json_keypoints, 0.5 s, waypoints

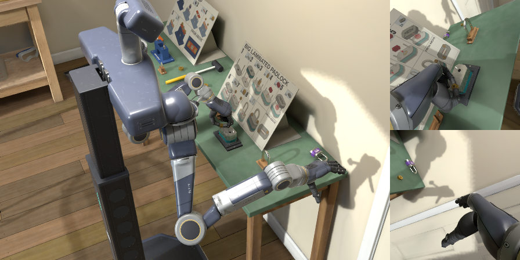R 496 -433 183, 50 -29 -82, 84 39 37, 96, tips 15 -12 123, 21 106 124, 4 106 125, -13 107 122, -28 104 102. L 403 131 55, 1 1 -100, -77 64 0, 3, tips 18 -34 107, 19 -59 109, 6 -44 69, -10 -42 62, -22 -40 56. Base. Camera -299 -1254 1346, 30 71 -64, 90 -42 -5
{"right": {"points": [436.8, -399.1, 281.7, 447.6, -456.2, 161.8, 545.1, -410.5, 204.9], "thumb": [15.0, -12.1, 123.1], "index": [21.1, 105.7, 124.2], "middle": [3.9, 106.3, 125.3], "ring": [-12.5, 106.7, 121.6], "little": [-28.2, 104.4, 102.2]}, "left": {"points": [402.4, 130.5, 174.8, 394.2, 138.7, 54.8, 411.8, 124.0, 54.8], "thumb": [17.5, -34.0, 106.5], "index": [18.6, -59.5, 108.6], "middle": [6.5, -44.4, 69.1], "ring": [-9.8, -42.2, 61.9], "little": [-21.9, -40.4, 56.0]}, "base": [0.0, 0.0, 0.000]}

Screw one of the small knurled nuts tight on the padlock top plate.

{"right": {"points": [436.6, -398.6, 282.4, 447.3, -455.8, 162.5, 544.9, -410.1, 205.6], "thumb": [14.9, -12.0, 123.1], "ring": [-12.6, 106.7, 121.6]}, "left": {"points": [401.3, 128.8, 174.5, 395.5, 136.7, 54.5, 410.9, 123.9, 54.5], "thumb": [13.3, -43.7, 102.7], "index": [21.8, -49.5, 104.8], "middle": [6.4, -44.5, 68.5], "ring": [-9.8, -42.2, 62.1], "little": [-21.0, -40.6, 55.1]}, "base": [-0.2, 0.1, 0.000]}
